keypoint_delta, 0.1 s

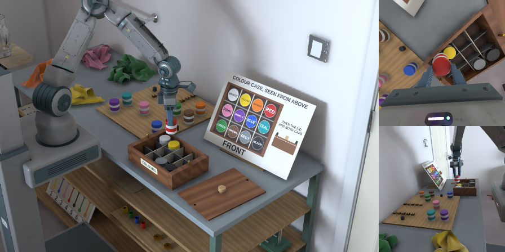R -74 1168 1933, 0 100 0, 9 0 -100, 43. Base. Camera 2108, 0 53 85, 100 0 0

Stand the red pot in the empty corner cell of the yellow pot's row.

R534500456504500494496500506 B500500500
